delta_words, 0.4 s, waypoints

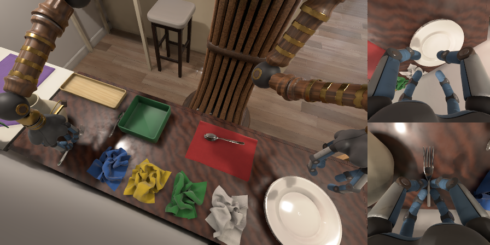R -486 707 275, 1 100 2, 43 1 -90, 16, tips 0 -18 179, 18 1 179, 0 17 179, -18 0 179. L 470 557 110, -14 93 -35, 97 6 -23, 60, tips 0 40 179, 39 0 179, 0 -39 179, -40 0 179. Base. Camera 745, 2 88 47, 100 -2 0

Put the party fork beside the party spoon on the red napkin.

R down 21 near 2 tipnear 1 ccw 1 tipleft 1 open 14t500493500i507499500m500508500r493500500 L right 0 open 1t500500500i500500500m500500500r500500500 B500500500
